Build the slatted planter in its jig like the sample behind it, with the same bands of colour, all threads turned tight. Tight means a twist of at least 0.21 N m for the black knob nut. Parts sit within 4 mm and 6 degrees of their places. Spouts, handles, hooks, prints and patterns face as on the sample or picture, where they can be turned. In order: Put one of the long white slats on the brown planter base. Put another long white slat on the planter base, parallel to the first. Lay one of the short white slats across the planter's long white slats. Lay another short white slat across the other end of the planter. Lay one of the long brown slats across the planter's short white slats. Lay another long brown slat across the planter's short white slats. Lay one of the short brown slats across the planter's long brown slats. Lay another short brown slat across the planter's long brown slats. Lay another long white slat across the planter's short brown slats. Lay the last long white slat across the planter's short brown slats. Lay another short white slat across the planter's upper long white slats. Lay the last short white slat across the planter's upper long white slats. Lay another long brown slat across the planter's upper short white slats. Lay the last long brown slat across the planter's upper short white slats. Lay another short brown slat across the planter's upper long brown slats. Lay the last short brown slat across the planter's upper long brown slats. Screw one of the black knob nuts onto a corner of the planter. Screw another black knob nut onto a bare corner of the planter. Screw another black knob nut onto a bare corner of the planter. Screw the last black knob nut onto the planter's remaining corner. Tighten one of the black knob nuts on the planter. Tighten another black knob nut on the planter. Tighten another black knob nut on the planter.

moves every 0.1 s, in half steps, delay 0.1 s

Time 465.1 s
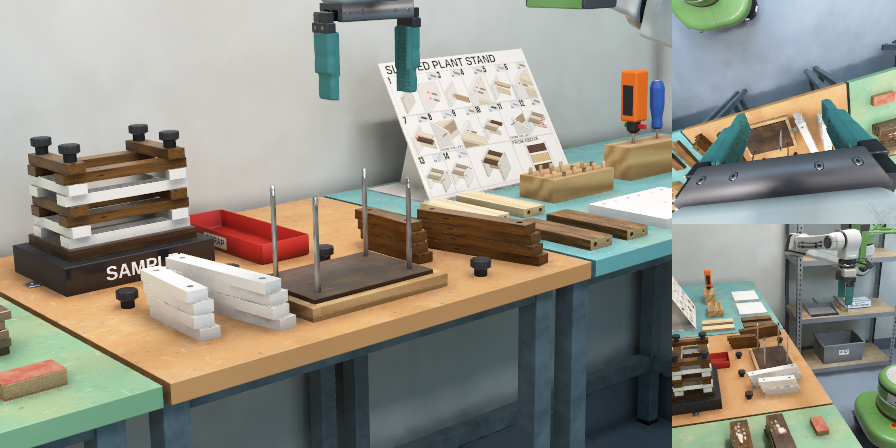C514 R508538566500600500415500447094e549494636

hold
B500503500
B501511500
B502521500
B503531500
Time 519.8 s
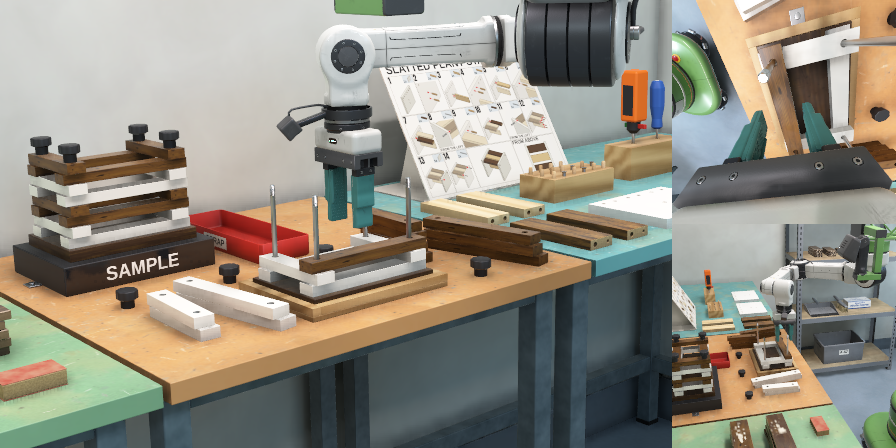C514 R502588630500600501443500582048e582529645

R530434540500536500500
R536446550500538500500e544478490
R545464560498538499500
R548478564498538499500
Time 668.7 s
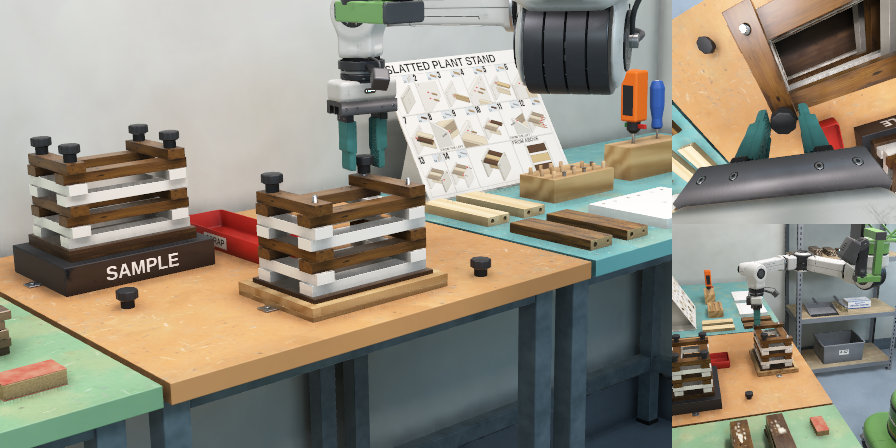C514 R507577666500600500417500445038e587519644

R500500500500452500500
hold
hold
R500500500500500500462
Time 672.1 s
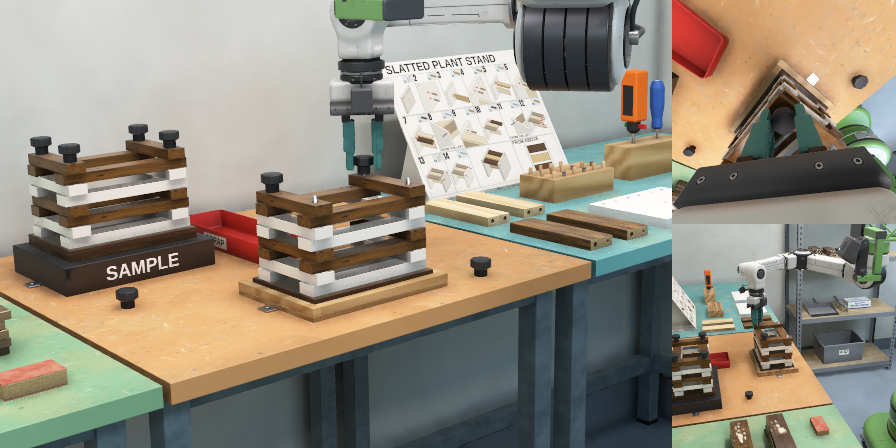C514 R507578666500600500599500486030e587517644

R500496500500616500500
R500496500500618500500
R500496500500618500500
R500496500500616500500
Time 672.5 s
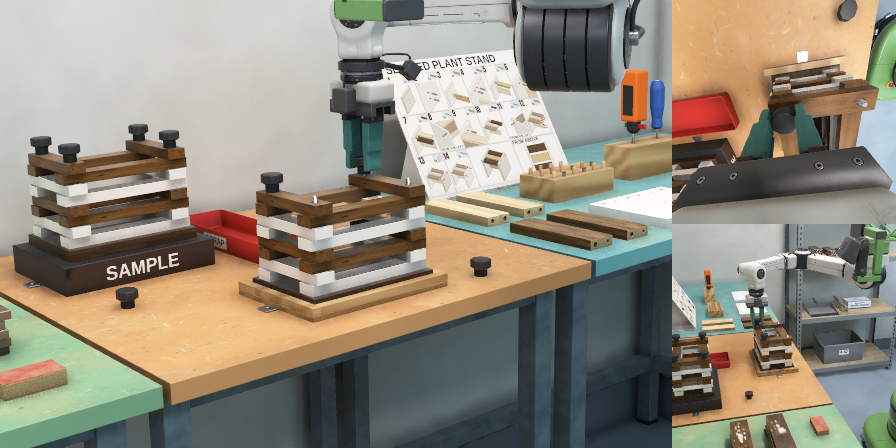C514 R507578666500600500556500417030e587517644

R500496500500616500500
R500496500500592500510
R500496500500548500508
hold
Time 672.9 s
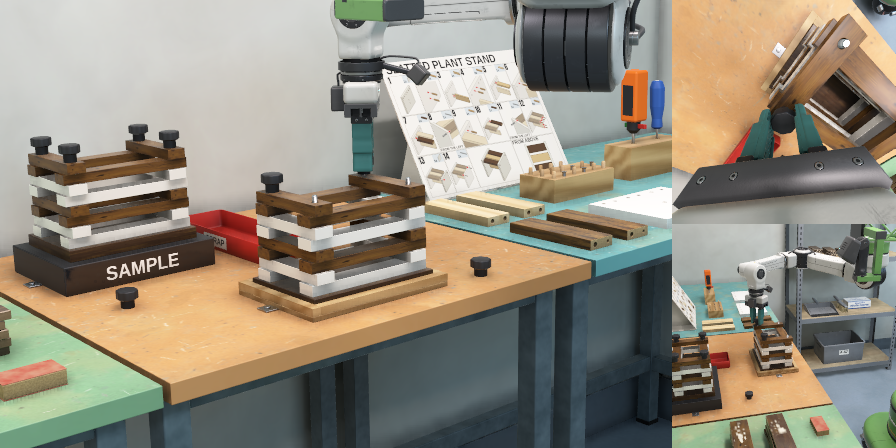C514 R507578666500600500489500401030e587515644

R501496498500502500500
hold
hold
R500500500
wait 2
R500500500500454500500
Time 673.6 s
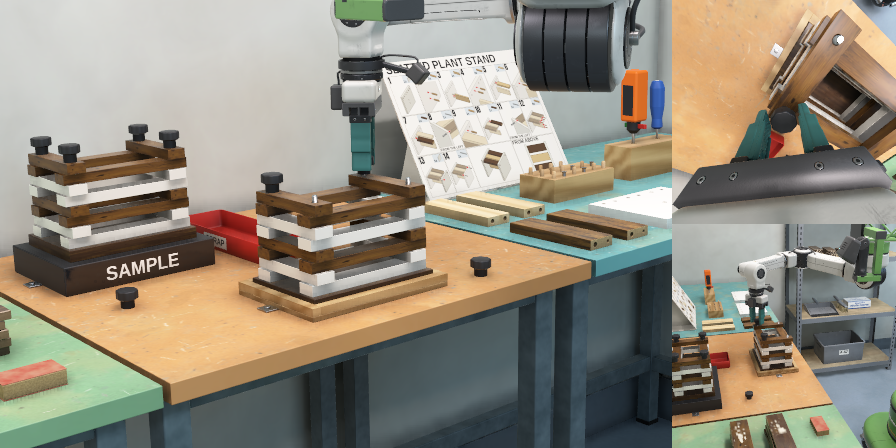C514 R507577666500600500487500401038e587515644

R500500500500408500500e502514501
R500498500500384500500
R500500500500384500500
R501500498500384500500
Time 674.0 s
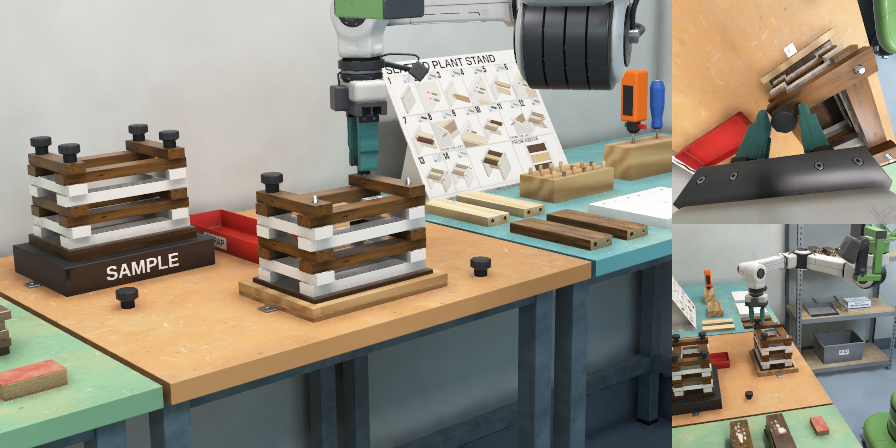C514 R507577666500600500538500407038e587517644

R501500498500384500500
R500498500502382501500
R500498500502382501500
R500498500500384500500
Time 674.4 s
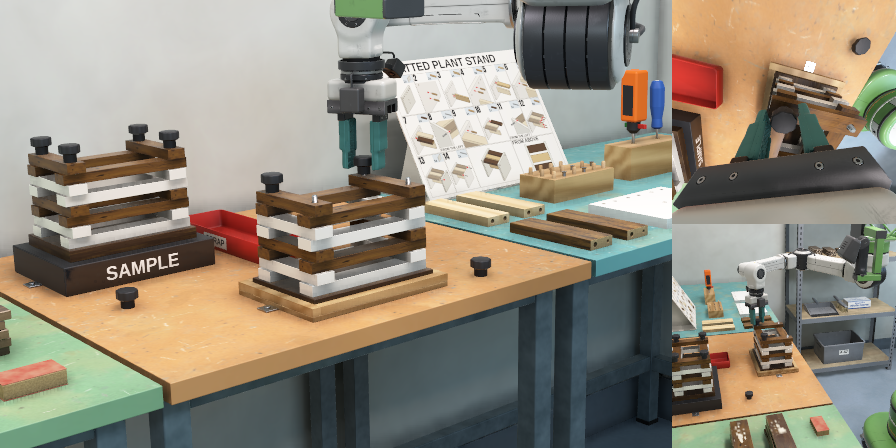C514 R507577666500600500594500466038e587517644

R500500500500384500500
R500500500500382500500
R500498500500382500500
R500498500500384500500e497510501
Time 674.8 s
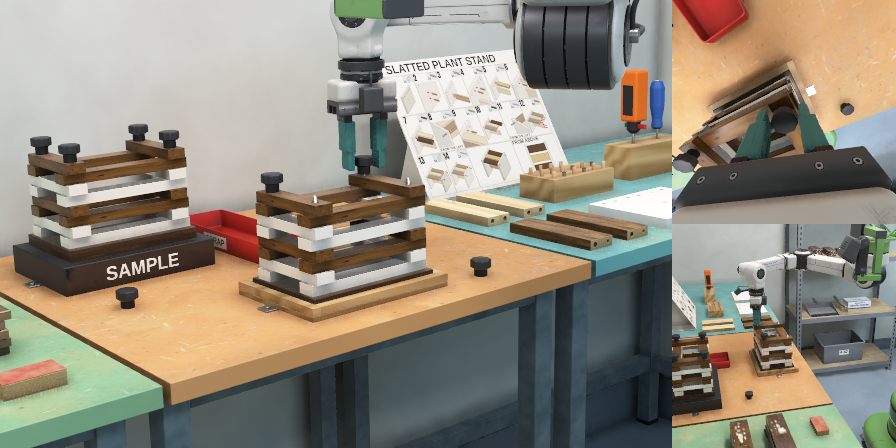C514 R507578666500600500588500547038e587517644

R500500500500384500500
R501500498500384500500
R501498498500384500500
R500500500500382500500
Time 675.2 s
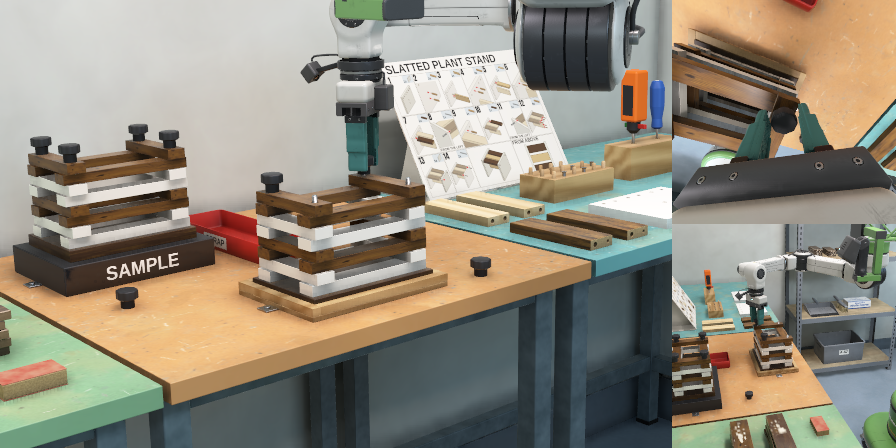C514 R507577666500600500525500597038e587519644

R500500500500382500500
R500500500500384500500
R500500500500384500500
R500500500500384500500
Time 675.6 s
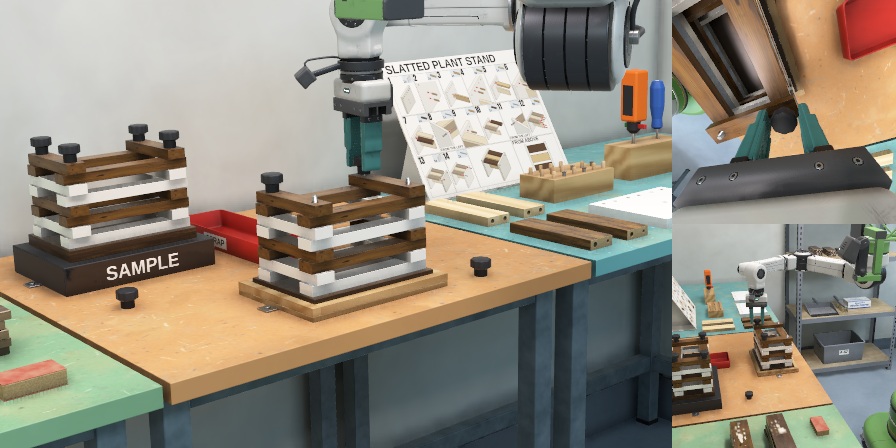C514 R507577666500600500445500583038e587519644

R501498498500382500500
R501498498500382500500
R500498500500384500500
R500500500500384500500e497510501
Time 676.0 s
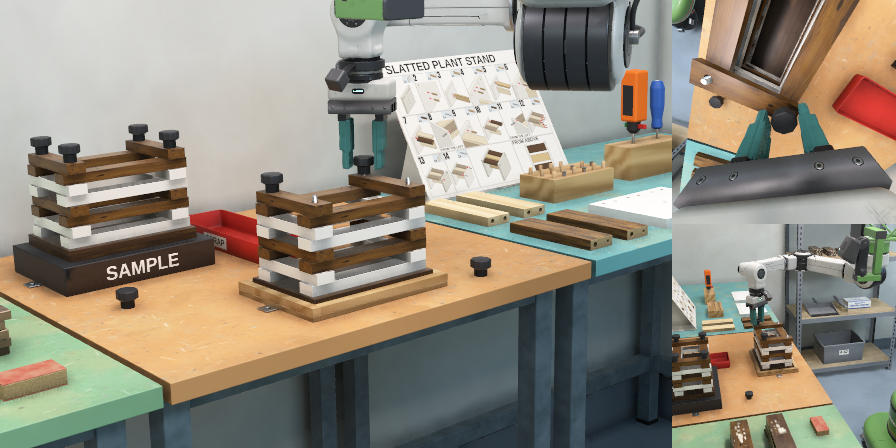C514 R507577666500600500401500515038e587519644

R500500500500384500500
R500500500500384500500
R500498500500390500500
R500498500500428500500
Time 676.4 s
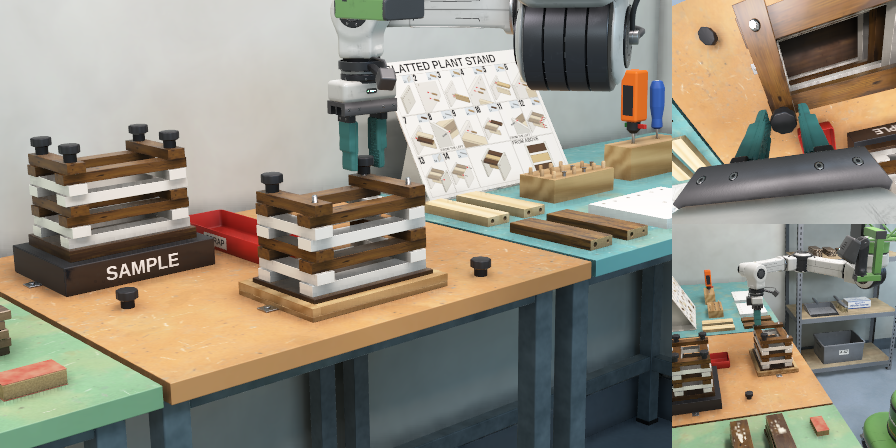C514 R507577666500600500422500437038e587520644

hold
hold
R500500500501500498462
hold
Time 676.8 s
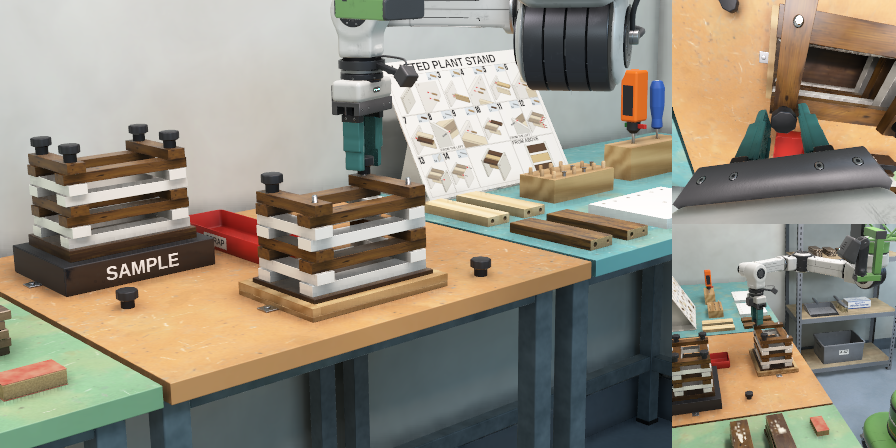C514 R507577666500600500446500416038e587520644

R500500500500500500500
hold
hold
hold
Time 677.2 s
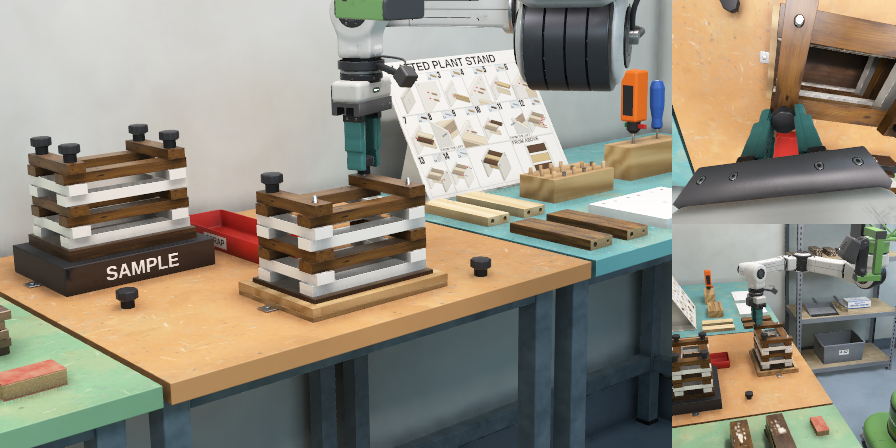C514 R507577666500600500446500416028e587520644

R501500498500508500500
R501500498500546500500
R501500498500588500500
R501500498500612500500
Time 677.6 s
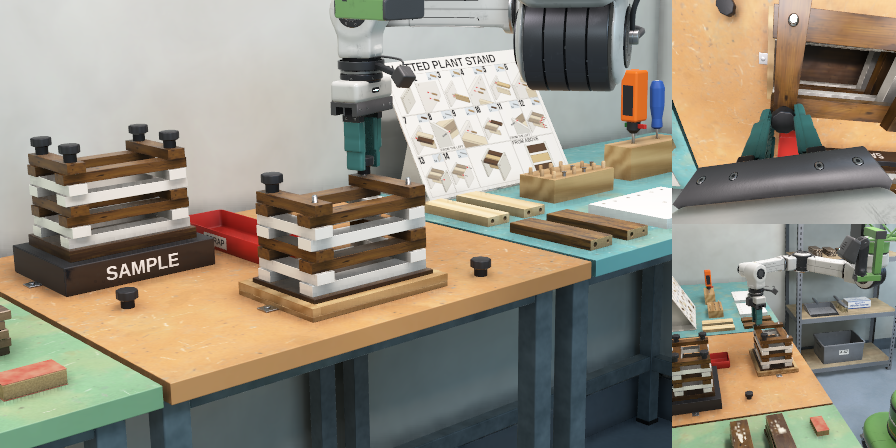C514 R507577666500600500436500423028e587520644

R501498498500618500500
R501498498500618500500e500502500
R501498498500618500500
R501498498500618500500
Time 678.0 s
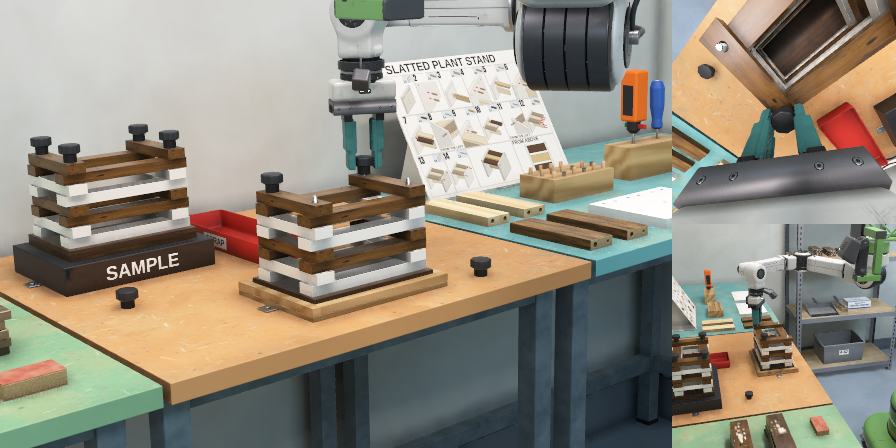C514 R507577666500600500400500494028e587519644

R499498497500618500500
R498498499500616500500
R498498499500616500500
R500498500500618500500e500502500
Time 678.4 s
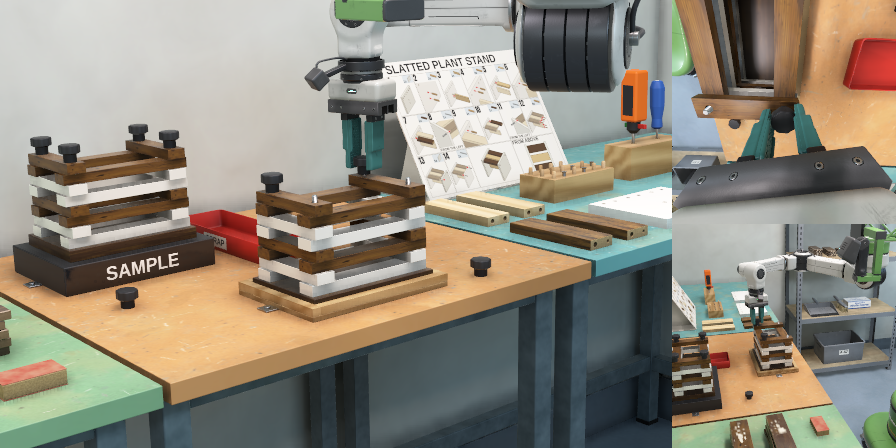C514 R507578666500600500428500570028e587519644

R500498500500618500500
R500498500500616500500
R498498499500616500500
R498498499500618500500
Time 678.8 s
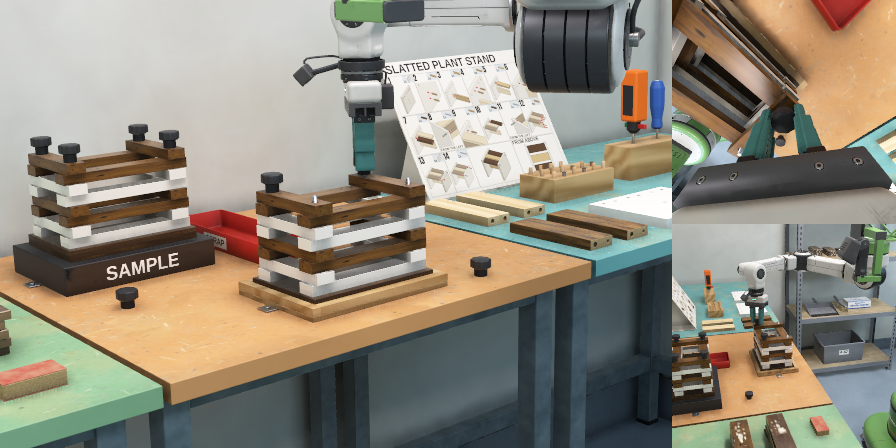C514 R507578666500600500504500600028e587519644

R498498499500618500500
R500498500500616500500e497502501
R500498500500616500500
R500498500500618500500
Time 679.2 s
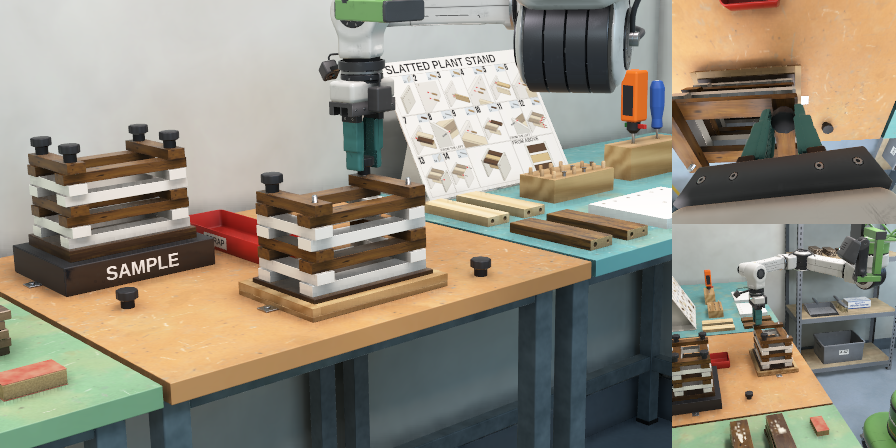C514 R507578666500600500577500564028e587518644

R500498500500618500500
R500498500500618500500
R500498500500616500500
R500498500500616500500
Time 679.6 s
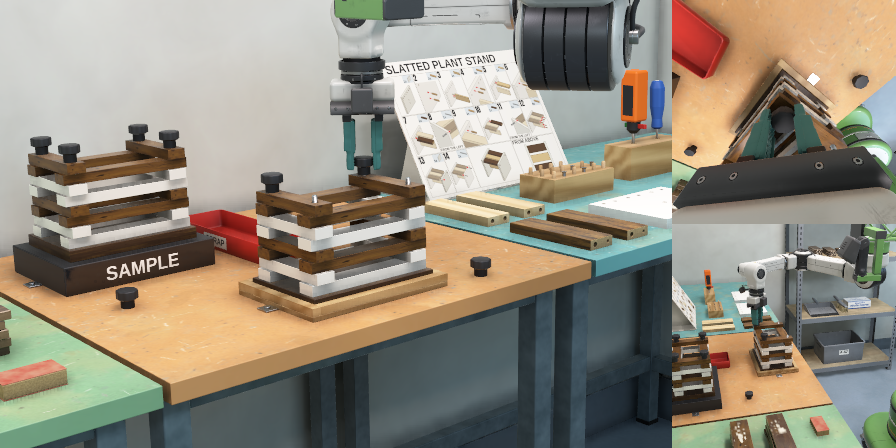C514 R507578666500600500599500486028e587517644

R500498500500618500500
R500498500500618500500e500500500
R500498500500616500500
R500498500500616500500
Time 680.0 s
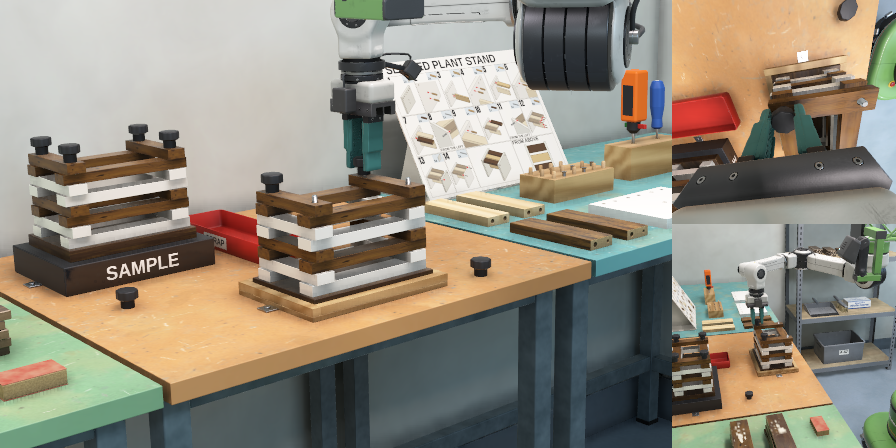C514 R507578666500600500556500417028e587516644

R500496500500610500510
R500496500500572500500
hold
hold
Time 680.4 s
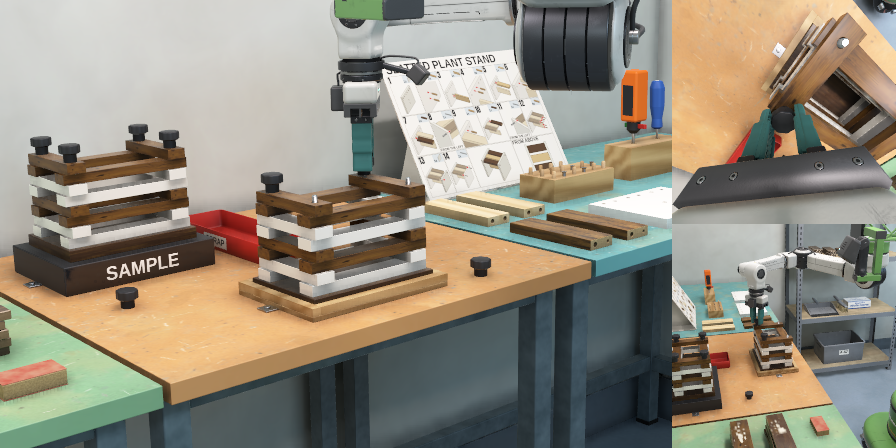C514 R507578666500600500488500401028e587516644

R501498498500500500500
hold
hold
R500500500
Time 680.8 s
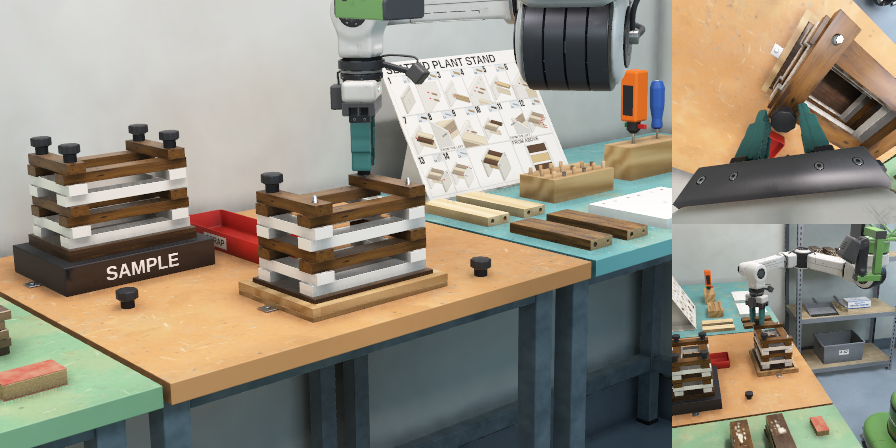C514 R507577666500600500486500401038e587515644

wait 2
R500500500500456500500
R500500500500414500500
R500500500500394500500
R500498500500392500500
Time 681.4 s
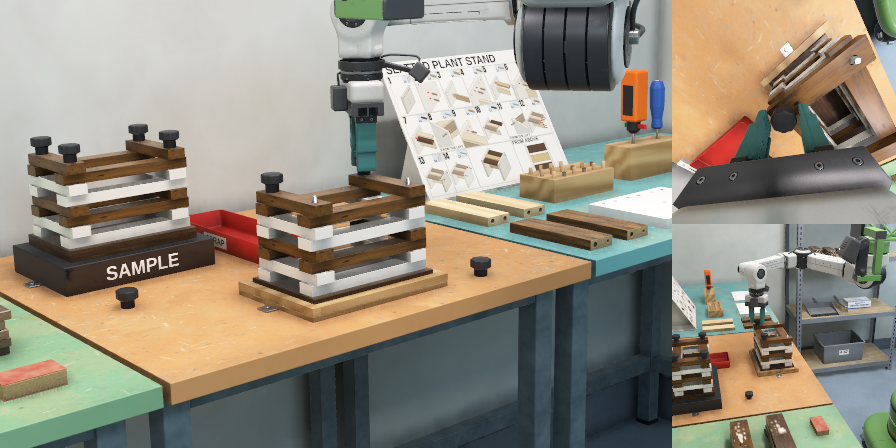C514 R507577666500600500525500403038e587516644

R500498500500390500500
R501500498500390500500e497510501
R501500498500390500500
R500500500500390500500
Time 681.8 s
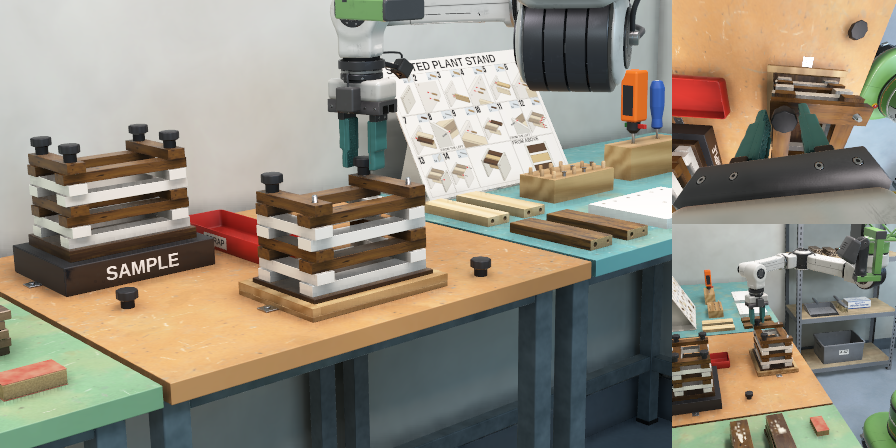C514 R507578666500600500586500449038e587517644

R500498500500392500500
R500500500500392500500
R500498500500392500500
R500498500500390500500
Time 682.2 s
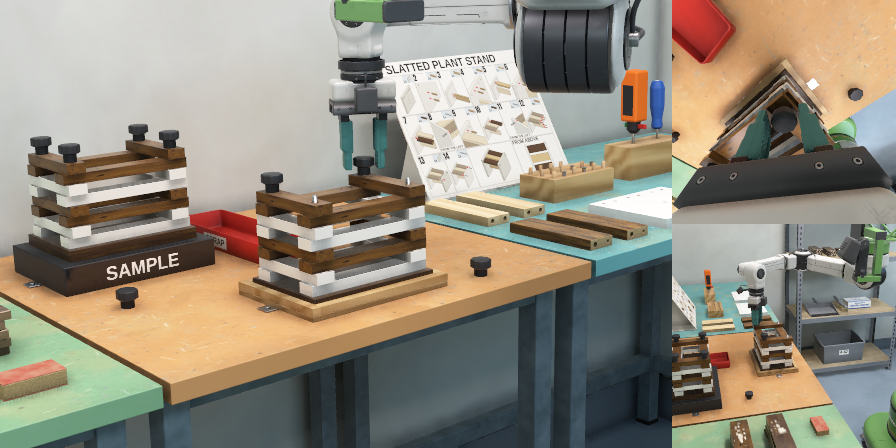C514 R507577666500600500597500524038e587518644

R500500500502390501500
R500500500502390501500
R501500498500392500500
R501498498500392500500
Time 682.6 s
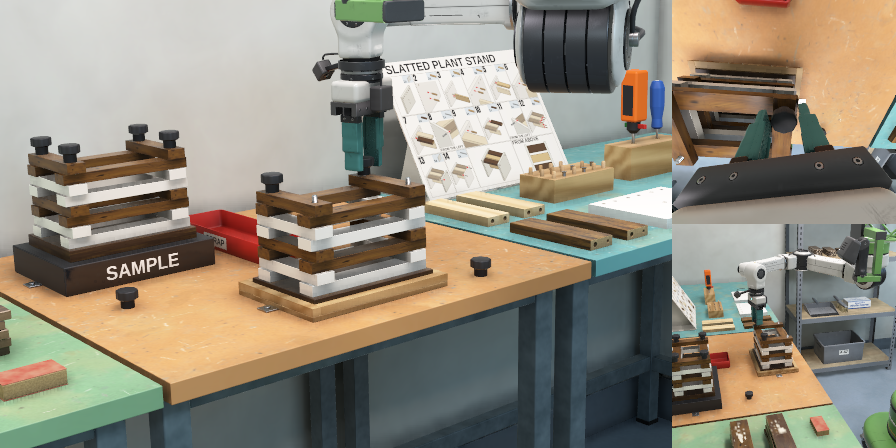C514 R507577666500600500552500585038e587518644

R500498500500392500500
R500500500500390500500
R500500500500390500500
R500500500500390500500
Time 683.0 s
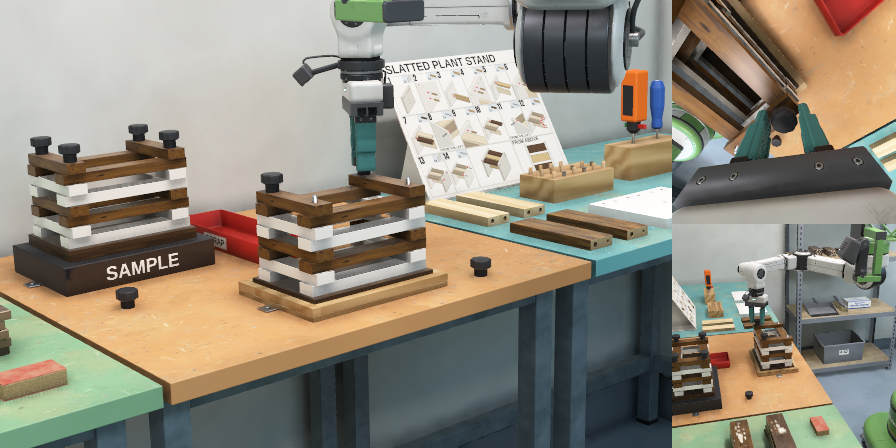C514 R507578666500600500477500597038e587518644

R500498500500392500500
R500500500500392500500e497510501
R500500500500390500500
R500500500500390500500
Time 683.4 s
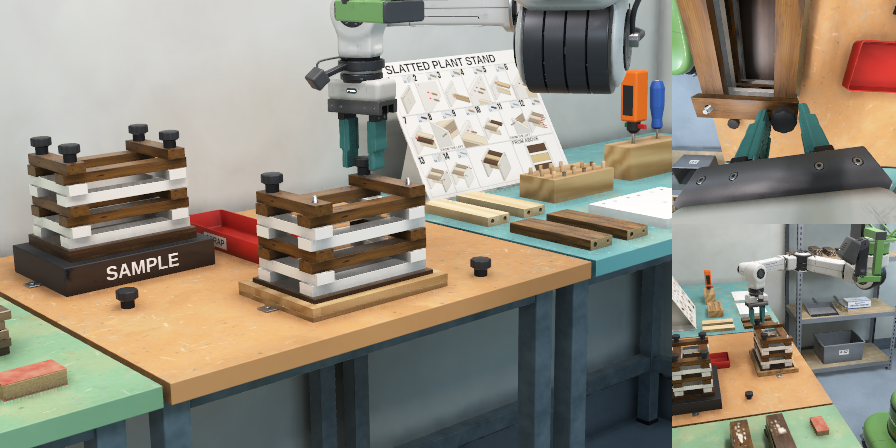C514 R507578666500600500415500553038e587519644

R501498498500392500500
R501498498500392500500
R500498500500390500500
R500500500500390500500
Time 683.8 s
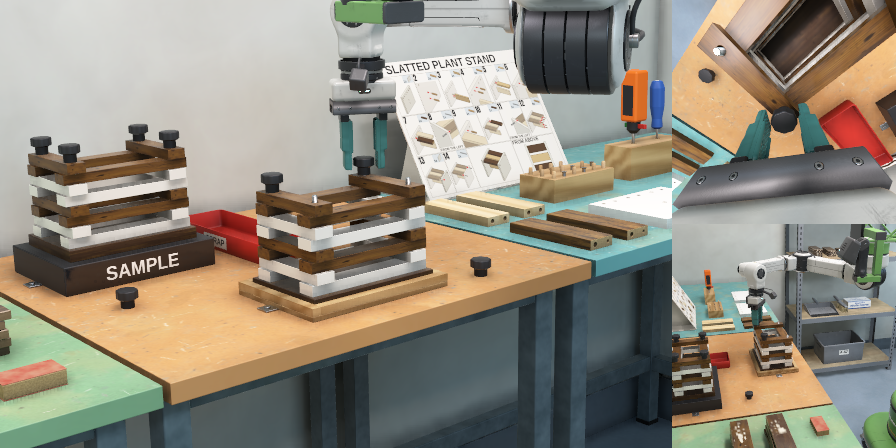C514 R507577666500600500402500478038e587520644

R500500500500392500500
R500500500500398500500
R500498500500434500500
R500498500500474500500
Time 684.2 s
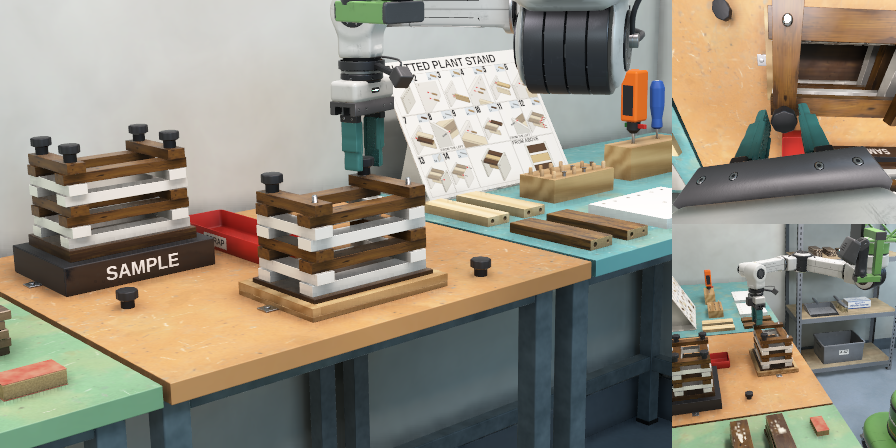C514 R507577666500600500442500418038e587520644

hold
R500500500500500500462
hold
hold
hold
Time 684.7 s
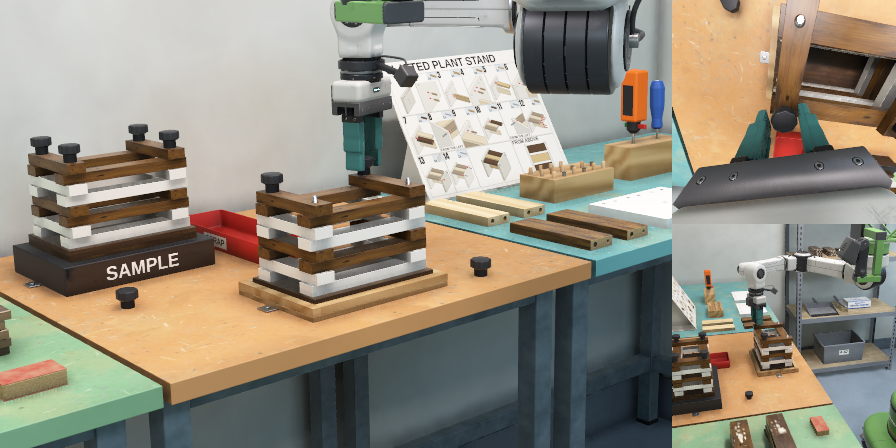C514 R507577666500600500447500416033e587520644

hold
hold
R501500498500508500500
R501500498500546500500
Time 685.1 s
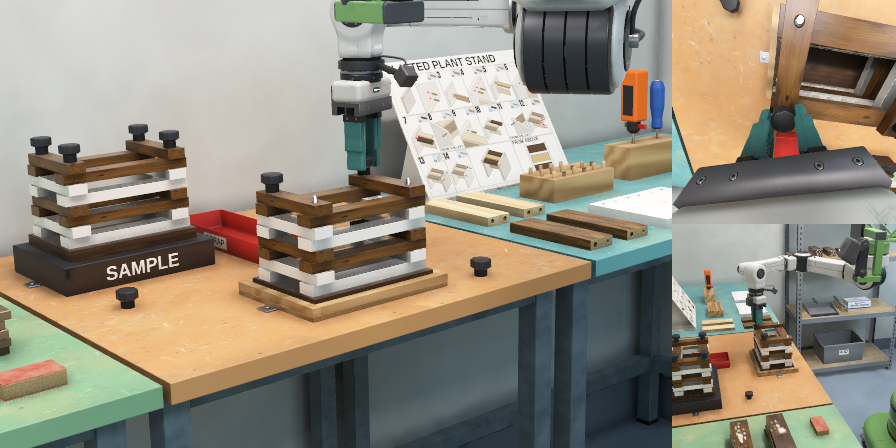C514 R507577666500600500446500416030e587520644

R501500498500588500500
R501500498500612500500
R501500498500618500500e497504501
R501500498500618500500
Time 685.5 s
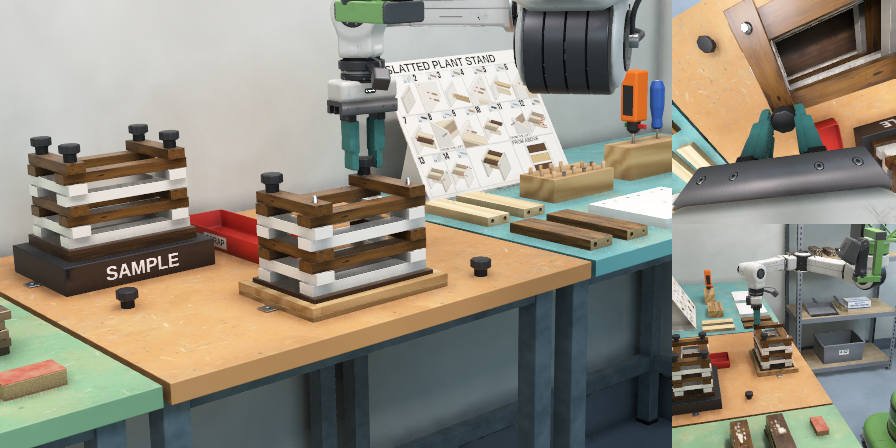C514 R507577666500600500407500463030e587519644

R501498498500618500500
R501498498500616500500
R501498498500616500500
R500498500500618500500
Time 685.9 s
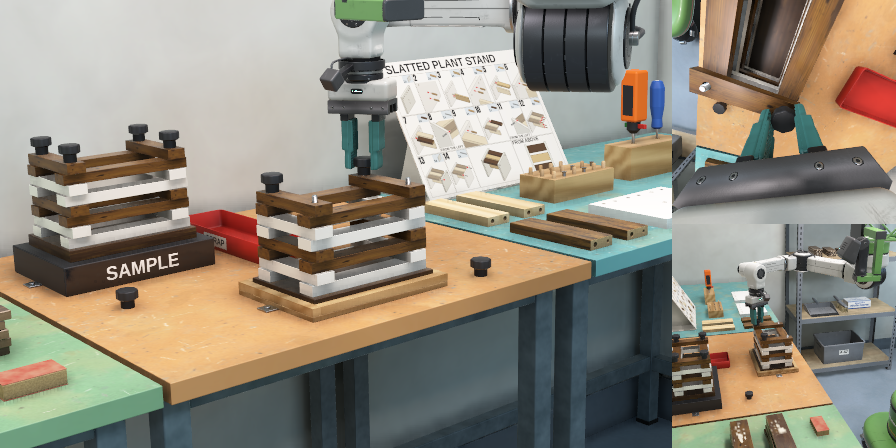C514 R507577666500600500410500544030e587520644

R498498499500618500500
R498498499500616500500e497504501
R498498499500616500500
R500498500500618500500
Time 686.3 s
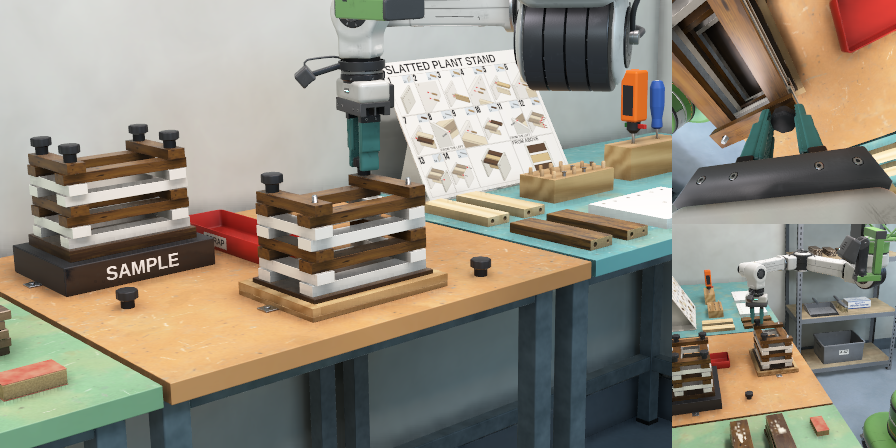C514 R507578666500600500472500596030e587519644

R500498500500618500500
R500498500500618500500
R498498499500616500500
R498498499500616500500
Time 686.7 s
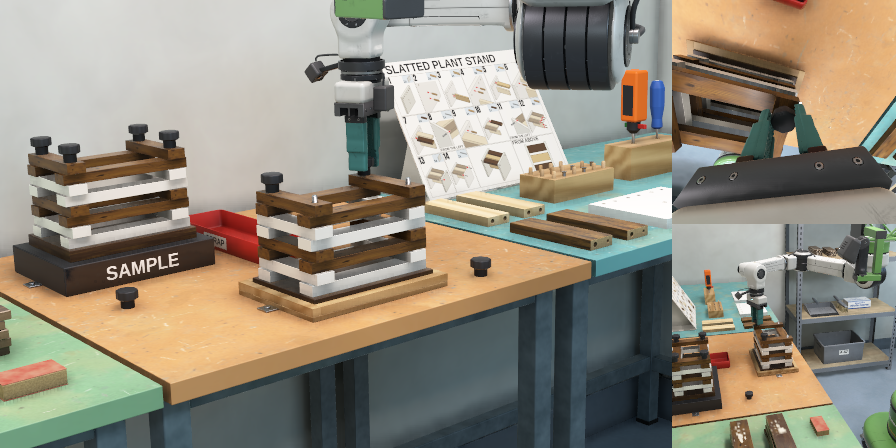C514 R507578666500600500553500585030e587519644

R498498499500616500500
R500498500500618500500
R500498500500618500500
R500498500500618500500
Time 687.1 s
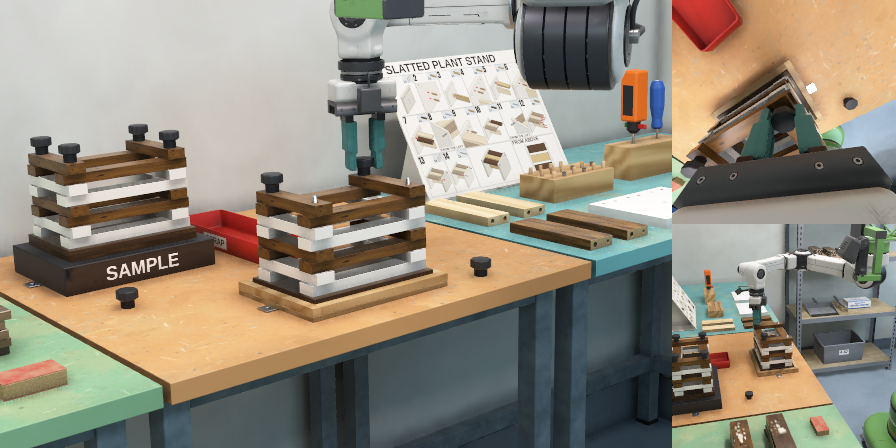C514 R507578666500600500598500518030e587518644

R500498500500616500500e500502500
R500498500500616500500
R500498500500618500500
R500498500500618500500
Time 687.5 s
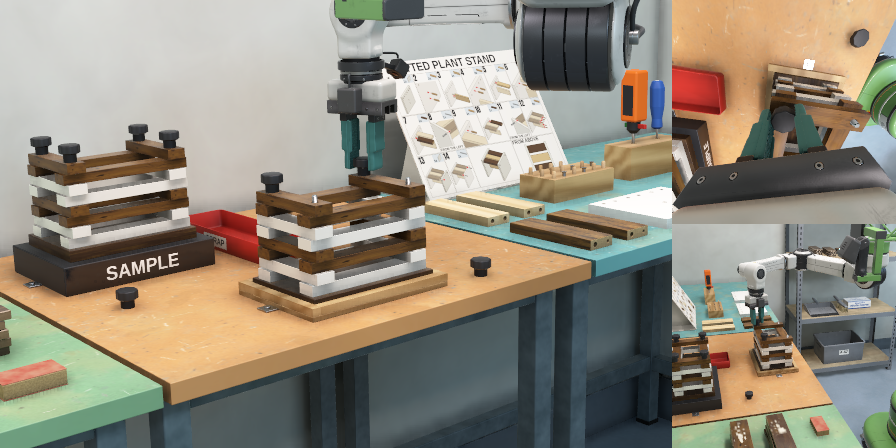C514 R507578666500600500579500439030e587517644

R500498500500616500500
R500498500500616500500
R500498500500610500514
R500498500500572500500
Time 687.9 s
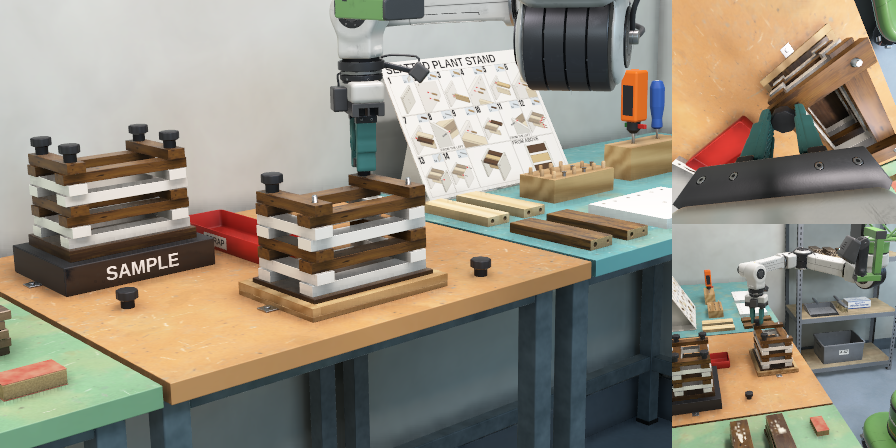C514 R507578666500600500508500400030e587516644

hold
hold
R501498498500500500500
hold
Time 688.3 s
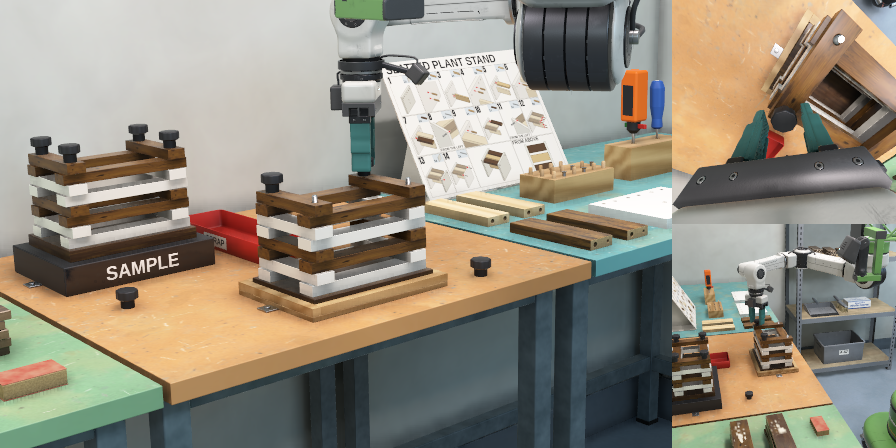C514 R507578666500600500487500401044e587515644

hold
hold
R500478500
R504460500500496500504
R529462494500472500500e528488491
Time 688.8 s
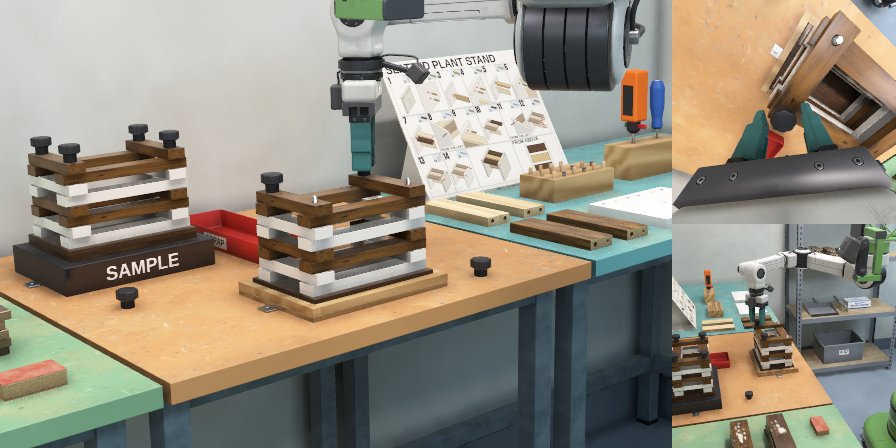C514 R507576666500600500487500401044e587515644

R558482489500444500500
R574504488500420500500
R572520487500406500500
R570532486500400500500
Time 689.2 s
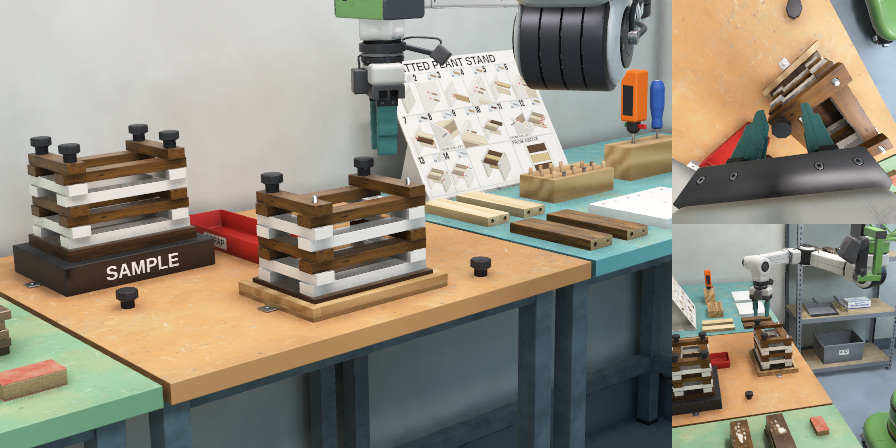C514 R517572664500600500521500402048e596513641

R568536487500400500500
R565540488500400500500
R563542487500400500500
R562544489500400500500
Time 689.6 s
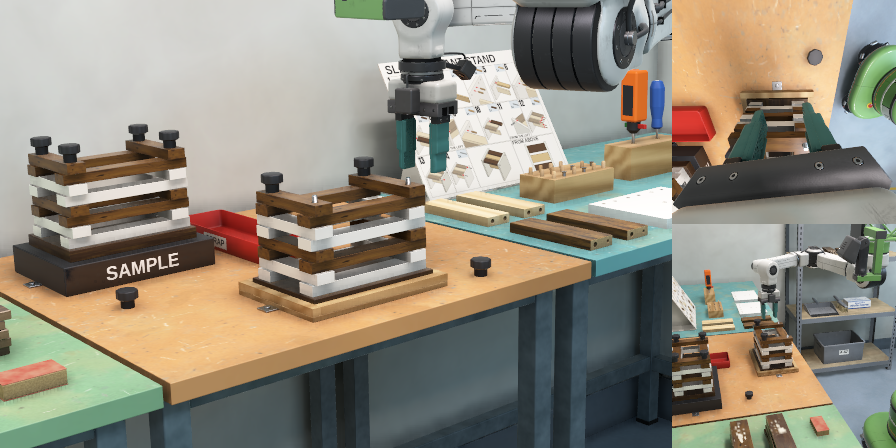C514 R531579662500600500580500440048e609518635

R558550489500400500500
R554554492501398498500
R549558490501398498500e538532471
R541562492500402500500
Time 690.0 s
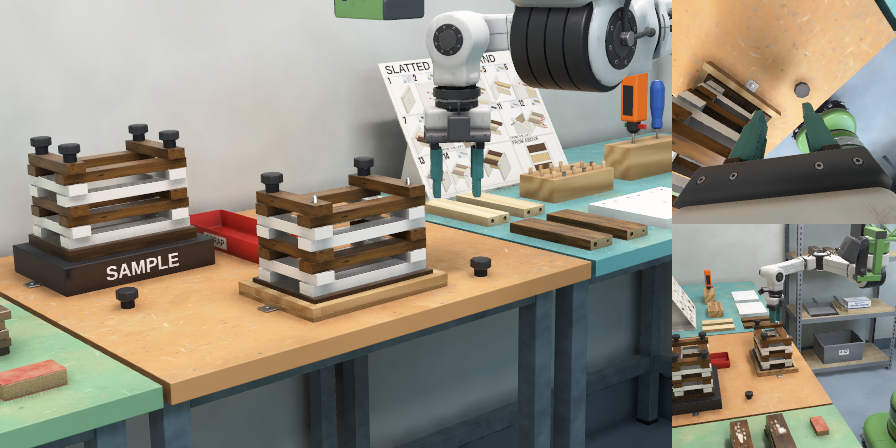C514 R543589659500600500600500508048e619523628

R534566494500408500500
R521556497500432500500
R510544498500462500500
R503524499500484500500
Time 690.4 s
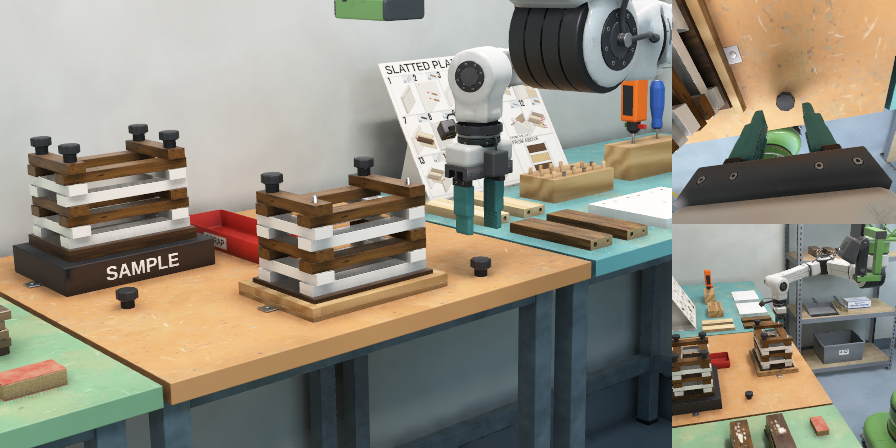C514 R550602658500600500576500565048e624530624

hold
hold
R500514500500502500500
R500528500500504500500
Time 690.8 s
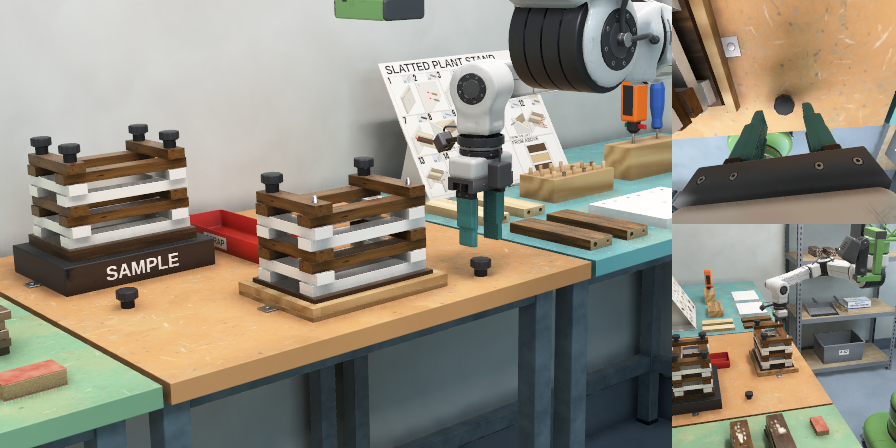C514 R551606658500600500571500570048e624531624

R500538500
R500540500
R501538498
R500530500500502500460
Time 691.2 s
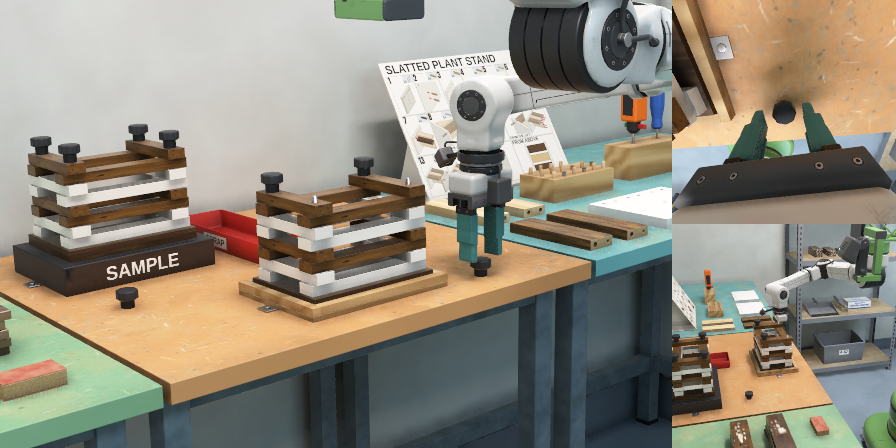C514 R551613658500600500573500569048e623535624

R500516500500502500460
R500504500500500500460
hold
hold
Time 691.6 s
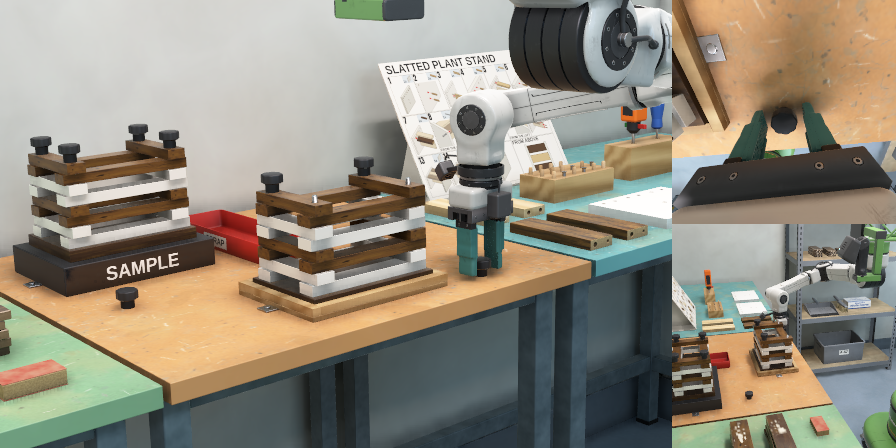C514 R551617658500600500573500568047e623538624

R500500500500500500462
hold
hold
hold
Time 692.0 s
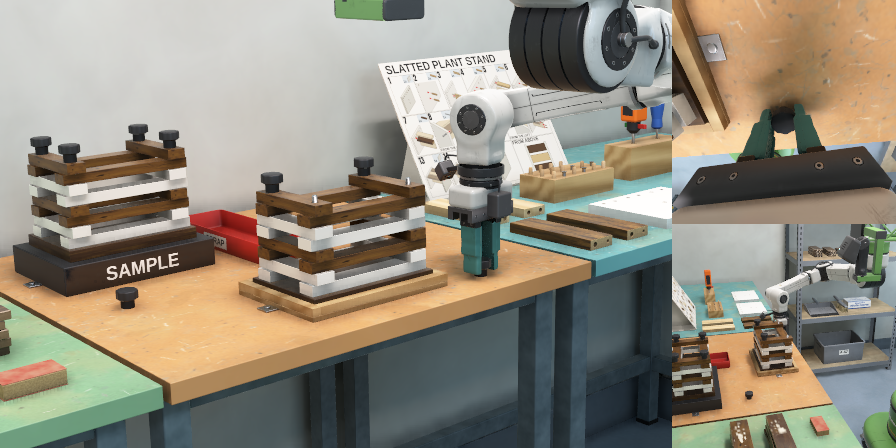C514 R551617658500600500573500569028e623538624

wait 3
R500482500500496500500
R500462500500486500500
R498448499502458501500
R496446498500430500500e503462503
